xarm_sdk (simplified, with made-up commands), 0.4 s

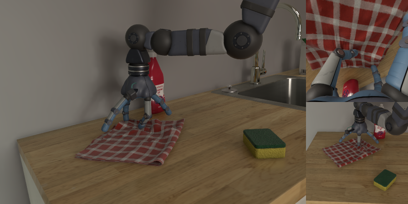R 241 -330 13, 5 -5 -100, 3 -100 6, 66, tips 0 -7 144, 113 0 130, 0 75 147, -114 0 129. Base. Camera 619 301 276, -55 -80 -26, -81 58 -7
arm.set_servo_cartesian([241.4, -329.8, 13.3, 176.8, -2.5, 1.7])
arm.set_gripper_position(373)
arm.move_thumb(0.0, -7.3, 144.1)
arm.move_index(112.8, 0.1, 129.6)
arm.move_middle(0.0, 74.6, 147.0)
arm.move_ring(-114.3, 0.1, 128.6)
base.move(0.0, 0.0, 0.0)

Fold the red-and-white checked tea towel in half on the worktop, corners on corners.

arm.set_servo_cartesian([240.8, -328.8, 19.5, 173.9, -3.9, 1.9])
arm.set_gripper_position(400)
arm.move_thumb(0.0, -12.3, 146.9)
arm.move_index(114.1, 0.1, 128.3)
arm.move_middle(0.0, 74.5, 146.9)
arm.move_ring(-114.4, 0.1, 128.5)
base.move(-0.1, 0.1, 0.0)
